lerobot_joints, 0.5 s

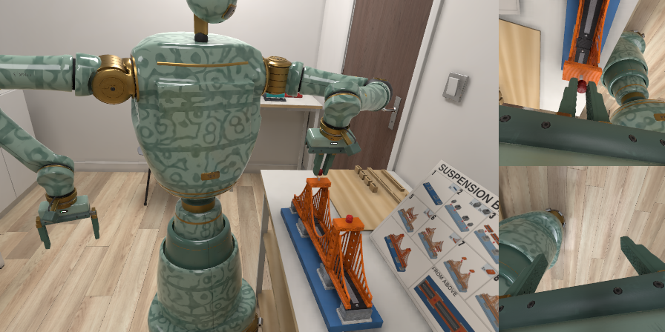R joints -7 101 -57 138 41 -47 85, 152 -398 790, 0 0 -100, 0 -100 0, 110. L joints 90 55 -79 121 148 -132 100, 365 244 1009, -23 6 -97, -28 -96 0, 14. Torso joints 325. Base. Camera 965 -249 1376, -81 38 -44, 40 92 5
{"right_j1.pos": -6.6, "right_j2.pos": 101.1, "right_j3.pos": -57.2, "right_j4.pos": 137.6, "right_j5.pos": 41.0, "right_j6.pos": -46.6, "right_j7.pos": 85.4, "right_grip.pos": 100, "left_j1.pos": 89.7, "left_j2.pos": 54.7, "left_j3.pos": -79.4, "left_j4.pos": 121.0, "left_j5.pos": 147.9, "left_j6.pos": -132.2, "left_j7.pos": 100.0, "left_grip.pos": 13, "t1.pos": 325.2, "forward.pos": 0.0, "left.pos": 0.0, "turn_left.pos": 0.0}

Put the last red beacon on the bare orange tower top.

{"right_j1.pos": -6.6, "right_j2.pos": 101.1, "right_j3.pos": -57.2, "right_j4.pos": 137.6, "right_j5.pos": 41.0, "right_j6.pos": -46.6, "right_j7.pos": 85.4, "right_grip.pos": 100, "left_j1.pos": 88.3, "left_j2.pos": 55.0, "left_j3.pos": -79.1, "left_j4.pos": 121.2, "left_j5.pos": 146.3, "left_j6.pos": -131.6, "left_j7.pos": 99.2, "left_grip.pos": 11, "t1.pos": 325.2, "forward.pos": -0.2, "left.pos": 0.1, "turn_left.pos": 0.0}
